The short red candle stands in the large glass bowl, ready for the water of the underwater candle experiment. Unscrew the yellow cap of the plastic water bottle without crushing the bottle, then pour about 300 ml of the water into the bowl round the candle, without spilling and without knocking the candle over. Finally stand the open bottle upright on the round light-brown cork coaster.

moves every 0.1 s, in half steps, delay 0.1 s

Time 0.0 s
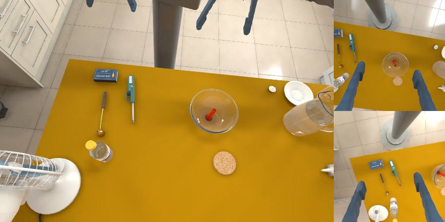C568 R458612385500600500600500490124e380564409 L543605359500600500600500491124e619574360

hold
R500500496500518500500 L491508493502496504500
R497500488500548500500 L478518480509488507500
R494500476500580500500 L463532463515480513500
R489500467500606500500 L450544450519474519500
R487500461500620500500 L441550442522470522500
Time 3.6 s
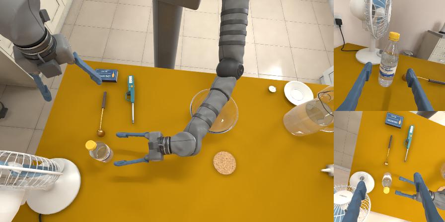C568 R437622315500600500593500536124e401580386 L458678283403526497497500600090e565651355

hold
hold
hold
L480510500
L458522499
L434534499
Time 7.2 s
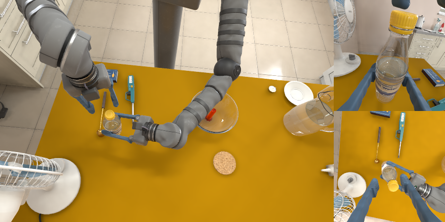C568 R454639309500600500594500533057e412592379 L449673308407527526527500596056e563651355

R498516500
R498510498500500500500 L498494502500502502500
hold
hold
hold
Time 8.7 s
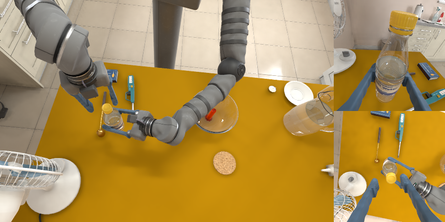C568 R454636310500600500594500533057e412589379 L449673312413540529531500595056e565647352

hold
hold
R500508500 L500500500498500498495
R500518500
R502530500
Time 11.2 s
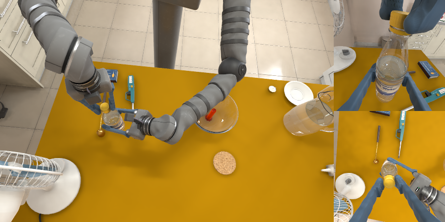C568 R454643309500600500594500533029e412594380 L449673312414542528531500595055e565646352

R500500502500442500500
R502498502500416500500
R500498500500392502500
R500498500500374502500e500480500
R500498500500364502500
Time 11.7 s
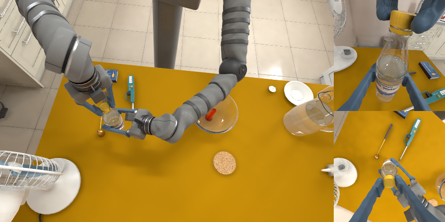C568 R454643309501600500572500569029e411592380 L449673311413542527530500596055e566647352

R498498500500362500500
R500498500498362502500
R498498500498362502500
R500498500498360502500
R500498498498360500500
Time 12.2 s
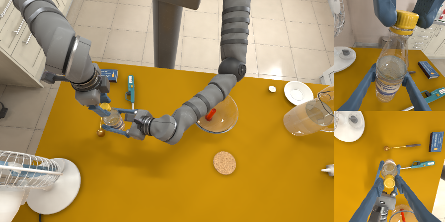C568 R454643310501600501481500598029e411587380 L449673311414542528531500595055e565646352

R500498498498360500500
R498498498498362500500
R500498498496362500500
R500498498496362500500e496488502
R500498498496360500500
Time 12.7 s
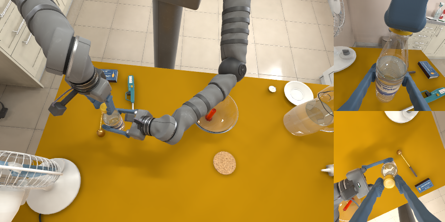C568 R454643310501600501403500526029e411581381 L449673311414542528531500595055e565646352

R500498498496360500500
R500498498498360500500
R500498498498360500500
R500498498498360500500
R500498498498360498500
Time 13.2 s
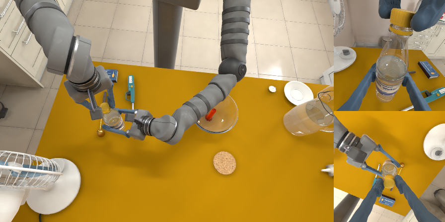C568 R454642310500600501421501439029e412578381 L449673311414542528531500595055e565646352

R500498500498362498500
R502498500498362498500
R502498500498362498500
R502500500498360498500
R502498498498360498500e498496502
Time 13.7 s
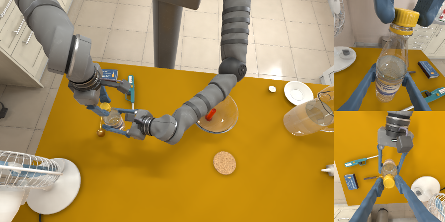C568 R454642310500600501510501401029e413575382 L449673311414542528531500595055e565646352

R502498500500366498500
R500494500500392500500
R498490500500422500500
R500490500500456500500
hold
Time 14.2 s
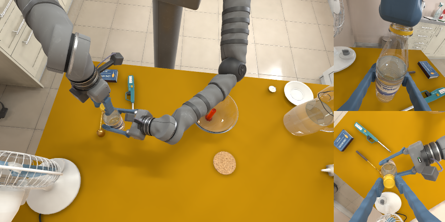C568 R454641309500600500583500444029e413573382 L449673312414542528531500595055e565646352

hold
hold
hold
R494472502
R485450509
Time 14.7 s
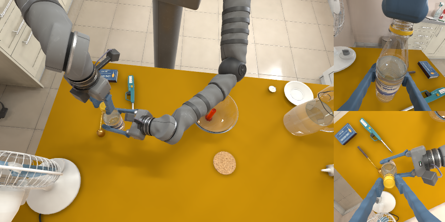C568 R454641309500600500588500452029e413573382 L449673312414542528531500595055e565646352

R452452524
R419482542 L500496500
R400524550 L504480500
R400560552 L508458501
R409586545 L520434500
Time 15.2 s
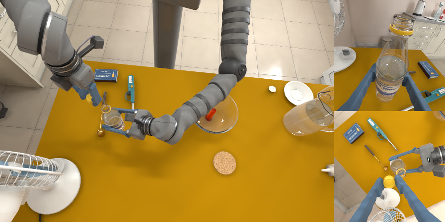C568 R443635315500600499588499452029e402569388 L449673312414542528531500595055e565646352

R417602543 L532418498500498500500
R423606540 L554416496500490500500
R425610540 L574426494500482500500
R427612538 L592448495500476500500
R431614536 L602468494500474502500e609512540
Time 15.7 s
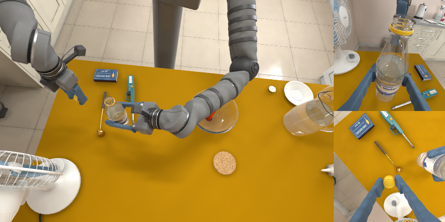C568 R425656324500600500588500452029e386579397 L457658311413543523526500597055e577642350

R438618531 L608484494492474503500
R448624528 L612494491484474503500
R460630521 L614498491476474502500
R469630516 L614498491474474502500
R481624510 L614498491472474500500
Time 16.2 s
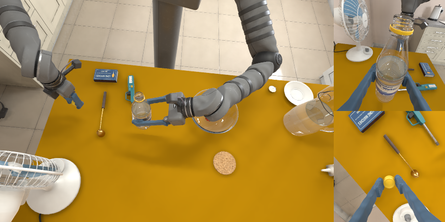C568 R412681330500600500588500452029e378592402 L480654309409542502506508599055e601644361

R490614505e508572497 L614498491472474500500
R496598502 L614498491472474498500
R500582502 L614498491472472496500
R500560500 L614498491471472494500
R500544500 L614498491471472494500e587442582
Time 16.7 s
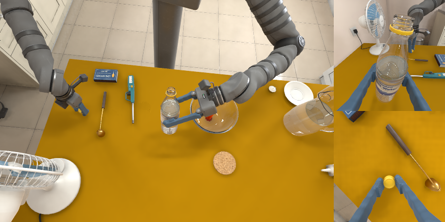C568 R410705331500600500588500452029e380606402 L504654308412540475486529595055e624639378

L616498491471474492500
R500512500500500500527 L614498491473474492500
L604498492475476492500
L590498495477478492500
L582496496479480492500
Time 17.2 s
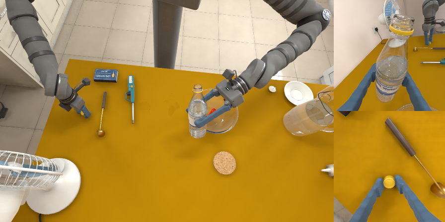C568 R410710331500600500588500452029e381610401 L531654305423537448469549581055e643620397

L590496495477478490500
R498494502 L604498492477474488500
R498474502 L618500491475472486500
R500448500 L624498490475470486500
R498422500 L624498490475470484500
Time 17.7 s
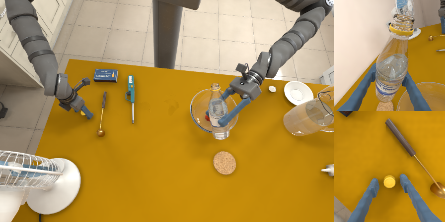C568 R410708331500600500588500452056e380608402 L551653304435532431462565566055e646626416

R496402502 L624500490477470482500
R489390509 L624502490477470482500
R481386514 L622508493479470482500
R473386520 L616522495478472480500
R466388527 L604540498478478480500
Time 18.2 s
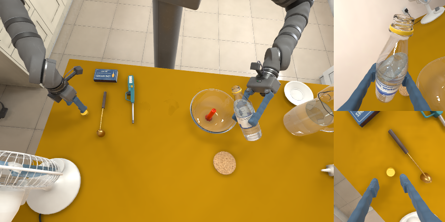C568 R408689332500600500588500452056e376597405 L573653303453526416459578547055e643635432

R460390533 L582566500478486480500
R457394535 L560586503480492479500
R456400533 L537596505482496479500
R460412531 L519594507482498481500
R468428527 L507582508487500483500
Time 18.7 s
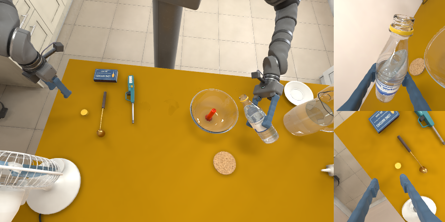C568 R400666339500600499588499452056e369584415 L590667303465518408468590530055e638643442

R475446520 L502562506489500489500
R485468513 L502536504495500492500
hold
hold
hold
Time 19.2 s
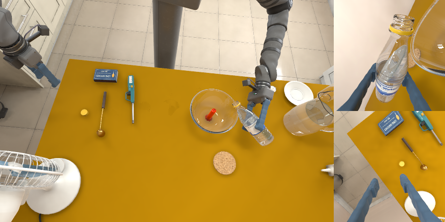C568 R395655343500600500588500452056e367579421 L591679304467514407475594523055e634648443

hold
hold
hold
hold
hold
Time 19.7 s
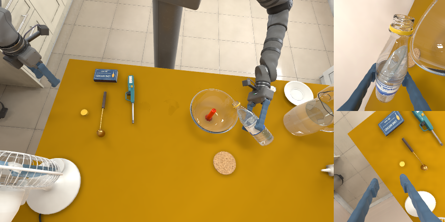C568 R395655343500600500588500452056e367579421 L591679304467515407475594524055e634648443

hold
hold
L500496500496500494500
L502496498491500491500
L502494498487500487500
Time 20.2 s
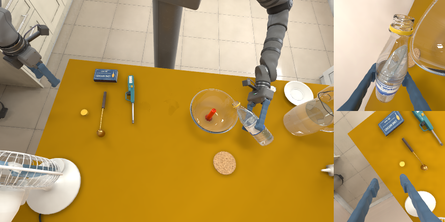C568 R395655343500600500588500452056e367579420 L591679304467514407476595523055e633649443

L504492498485500485500e492510503
L504490498483500483500e492508503
L504488498484500481500e494508500
L502488498484500481500e492510503
L500488500485500483500e490512503
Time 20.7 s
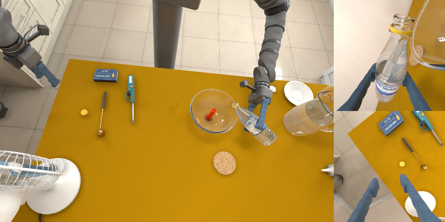C568 R395655343500600500588500452056e367579420 L592678303468508406486598513055e632651443

L500490500487500487500e492508503
L500492500489500491500e496504500
L500494500493500492500e500500498
L500496500496500494500e502498498
Le502498498
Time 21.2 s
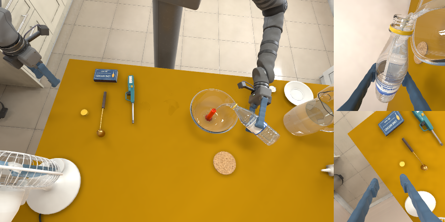C568 R395655343500600500588500452056e367579420 L592676303469502405496600504055e631652444

L500498500498500496500
L500498500498500498500
L500496500498500498500
L500496500498500498500
L500496500498500496500
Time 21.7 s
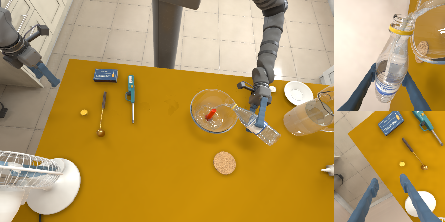C568 R395655343500600500588500452056e367579420 L592675303469501405498600502055e631652444

L498498502496500496500
L498498502
L498498502498500498500
L500496500498500498500
L500496500498500496500
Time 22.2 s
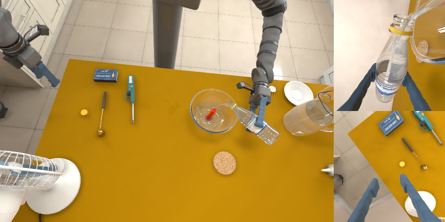C568 R395655343500600500588500452056e367579420 L592675304469500405500600500055e630652444

hold
L500498500498500498500
L500498500498500498500
L500498500498500498500
L500498500498500496500
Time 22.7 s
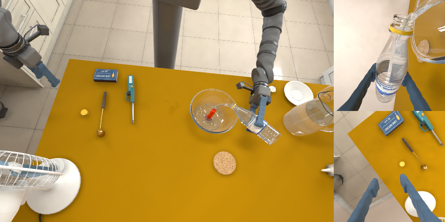C568 R395655343500600500588500452056e367579420 L592675304469499405502600499055e630653444

L500496500
L500496500498500498500
L500496500498500498500
L500498500498500498500
L500498500498500496500
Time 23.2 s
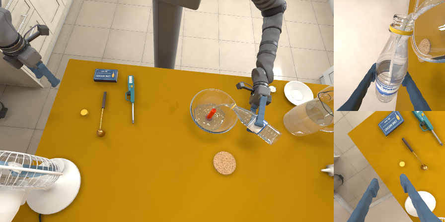C568 R395655343500600500588500452056e367579420 L592674304469498405503600497055e630653444

L498498502
L498498502496500496500
hold
L500498500
L500496500498500498500
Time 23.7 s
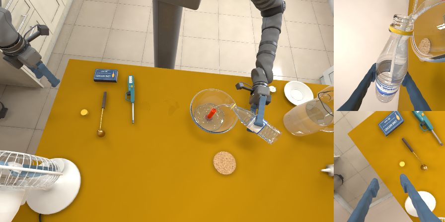C568 R395655343500600500588500452056e367579420 L592674304469497405506600495055e629653444

hold
L500494500498500496500
hold
L498496500498500496500
L498496500
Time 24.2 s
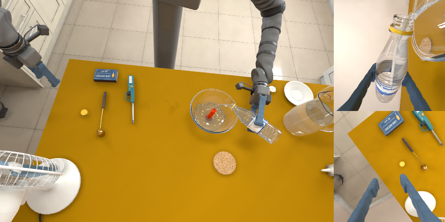C568 R395655343500600500588500452056e367579420 L592673304469496405508599493055e629653444

L498496500496500498500
L500494500
L500496502498500498500
hold
hold
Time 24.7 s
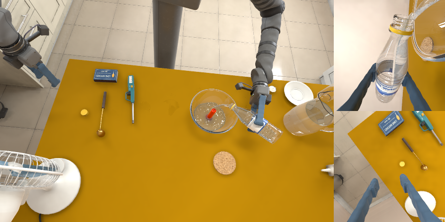C568 R395655343500600500588500452056e367579420 L591672304468495405509599491055e629654444

hold
hold
hold
L502506498504500506500
L502514498511500511500
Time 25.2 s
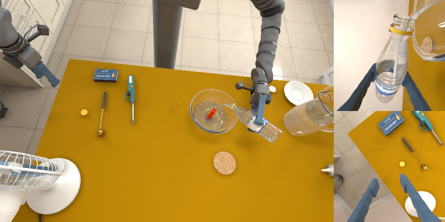C568 R395655343500600500588500452056e367579420 L591672304468495405509599491055e629654445

L504520496518500519500
L502520498524500524500
L502520498526500528500
L500518500528500530500
L498518502528500530500
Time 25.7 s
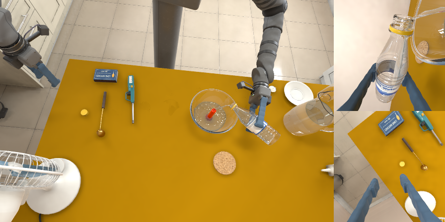C568 R395655343500600500588500452056e367579420 L592676303469502405496600504055e631652444

L496516504528500528500
L494514506528500528500
L492510505528500528500
L490500497528498530500
L487488487529498532500
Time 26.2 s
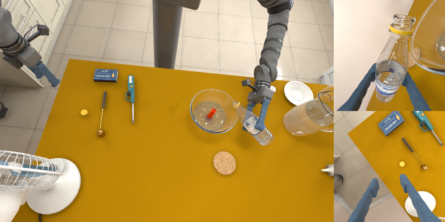C568 R395655343500600500588500452056e367579420 L591679304467515407474594524055e634647443

L484482479531496532500
L484480477531494532500
L482484475529494532500
L482486473529492534500
L480490469529494534500
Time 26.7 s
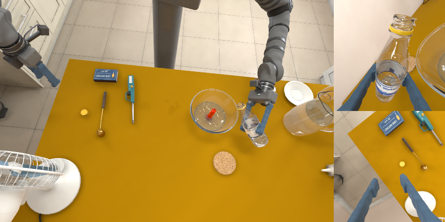C568 R395655343500600500588500452056e367579420 L588676300465527410453577542055e633650439

L480492469529492534500
L480494469529492534500
L480496469529492534500
L480496469527492534500
L480498469527494534500
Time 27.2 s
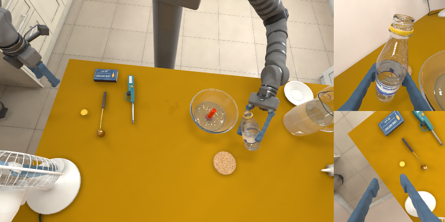C568 R395655343500600500588500452056e367579420 L584675294461536415433552553055e630655430

L478498470527494536500
L478500470527494536500
L478500470527492536500
L478502470525492536500
L475504462523490532500
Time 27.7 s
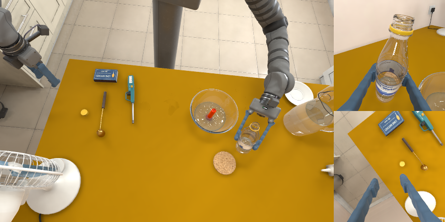C568 R395655343500600500588500452056e367579420 L579675287455541421421522557055e628657420

L468508450518488527500
L459520435511484517500
L454530427505482508500
L459538435502486502500
L468538452500492500500
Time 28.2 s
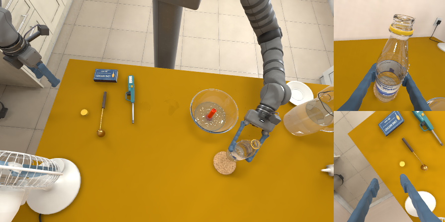C568 R395655343500600500588500452056e367579420 L572678276455542422414500550055e620662408

L482528473
L493516489
L498506496
hold
hold
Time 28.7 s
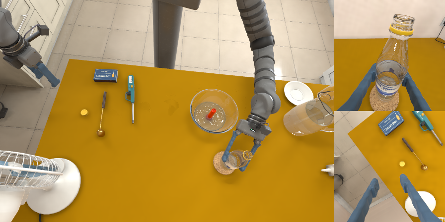C568 R395655343500600500588500452056e367579420 L568683270457542420412500547055e614665403

hold
hold
hold
hold
hold
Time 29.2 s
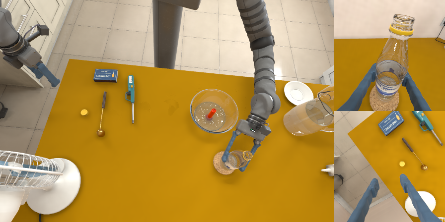C568 R395655343500600500588500452056e367579420 L568683270457542420412500547055e614665403

hold
hold
hold
hold
hold
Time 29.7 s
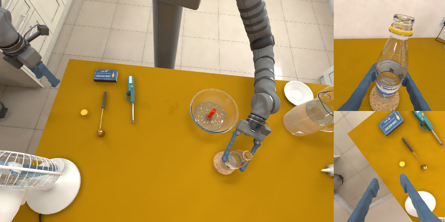C568 R395655343500600500588500452056e367579420 L568683270457542420412500547055e614665403

hold
hold
hold
hold
hold
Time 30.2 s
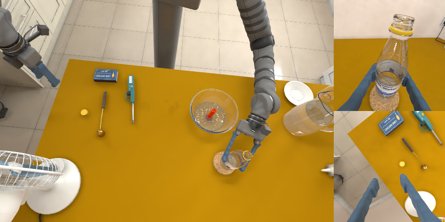C568 R395655343500600500588500452056e367579420 L568683270457542420412500547055e614665403

hold
hold
hold
hold
hold
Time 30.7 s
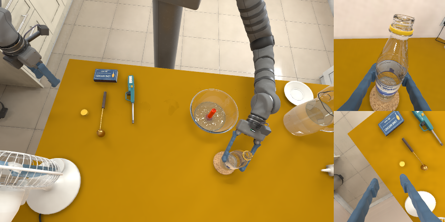C568 R395655343500600500588500452056e367579420 L568683270457542420412500547055e614665403

hold
hold
hold
hold
hold
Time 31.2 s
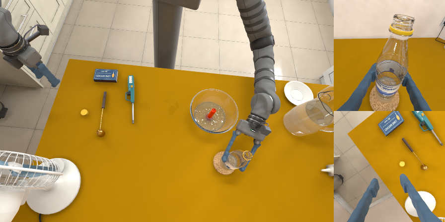C568 R395655343500600500588500452056e367579420 L568683270457542420412500547055e614665403

hold
hold
hold
hold
hold
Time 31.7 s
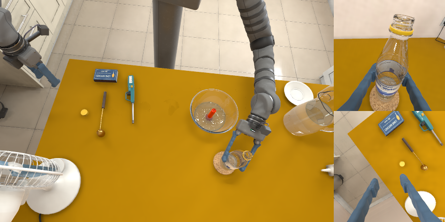C568 R395655343500600500588500452056e367579420 L568683270457542420412500547055e614665403

hold
hold
hold
hold
L502508502
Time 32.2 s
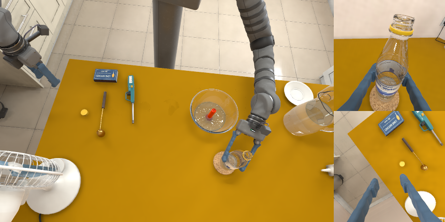C568 R395655343500600500588500452056e367579420 L568683270457542420412500547055e614665403

L502516502
L502524502
L500524502
L500522502
L500518502
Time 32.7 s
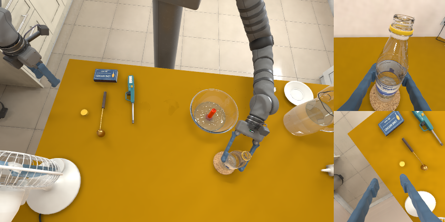C568 R395655343500600500588500452056e367579420 L568686270457542420412500547055e614666403

hold
hold
hold
hold
L500502500500500500540
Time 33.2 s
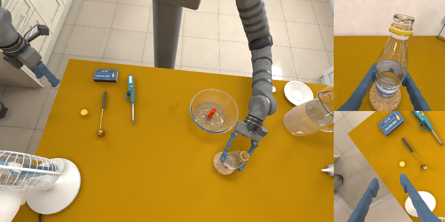C568 R395655343500600500588500452056e367579420 L568689270457542420412500547055e613666404

L500502500500500500540
L500502500500500500540
L500502500500500502540
L500502500500500502540
L500500500500500500529
